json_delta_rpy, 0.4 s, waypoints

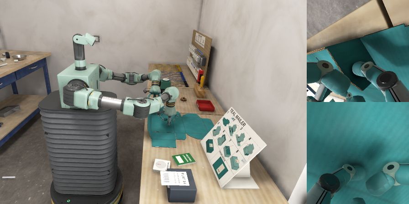R 588 -25 14, 1 9 -100, 1 100 9, 11, tips 0 3 144, 17 10 109, -17 9 109. L 493 144 67, -1 -57 -82, 2 82 -57, 9, tips 0 0 147, 16 -9 108, -16 -9 108. Base. Camera 421 -1215 721, 4 91 -42, 100 -2 6

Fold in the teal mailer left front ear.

{"right": {"position": {"x": -0.1, "y": -5.8, "z": -21.3}, "rotation": {"roll": -1.0, "pitch": 0.6, "yaw": -0.2}, "grip": 0.24, "thumb": {"thumb_x": 0.0, "thumb_y": -40.3, "thumb_z": 13.3}, "index": {"index_x": 0.1, "index_y": 0.0, "index_z": 0.1}, "middle": {"middle_x": 0.3, "middle_y": -0.1, "middle_z": 0.5}}, "left": {"position": {"x": -4.9, "y": -49.9, "z": -6.0}, "rotation": {"roll": 0.0, "pitch": 0.0, "yaw": 0.1}, "grip": 0.07, "thumb": {"thumb_x": 0.0, "thumb_y": -0.6, "thumb_z": -0.2}, "index": {"index_x": 0.0, "index_y": 0.2, "index_z": 0.9}, "middle": {"middle_x": -0.1, "middle_y": -0.1, "middle_z": -0.1}}, "base": {"forward": -0.3, "left": 0.1, "turn_left": 0.0}}
